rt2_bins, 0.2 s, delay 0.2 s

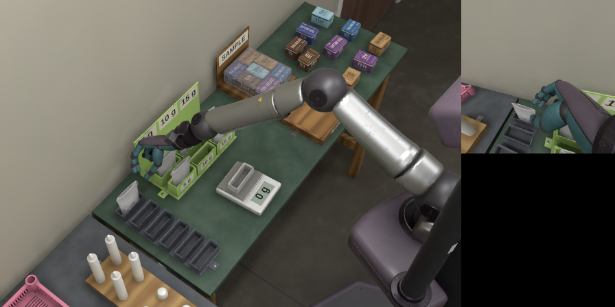R 599 515 150, -23 57 -79, 91 41 3, 21, tips 15 28 124, 23 65 125, 6 65 125, -10 40 66, -21 39 59. Base. Camera -321 757 1497, 51 -29 -81, -49 -87 0

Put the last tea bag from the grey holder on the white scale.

0 129 131 125 128 129 128 199 128 128 128 128 128 128 128 128 128 128 128 128 128 128 128 128 128 128
